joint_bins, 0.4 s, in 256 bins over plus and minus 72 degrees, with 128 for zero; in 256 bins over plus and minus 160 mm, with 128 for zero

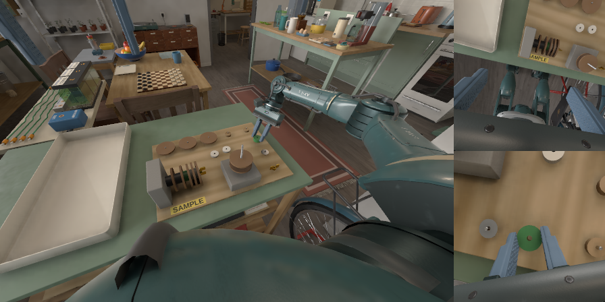R joints 73 49 -79 60 -72 90 -105, 519 -335 47, -17 42 -89, 92 38 0, 31. L joints 144 15 -112 77 -39 99 -125, 413 59 424, 0 0 -100, 0 -100 0, 110. Torso joints 355. Base. Head -22 46. Camera 104 -30 483, 64 -25 -73, -37 -93 0

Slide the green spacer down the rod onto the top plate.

139 140 128 162 134 131 154 58 128 128 128 128 128 128 128 255 128 128 128 128 128 128
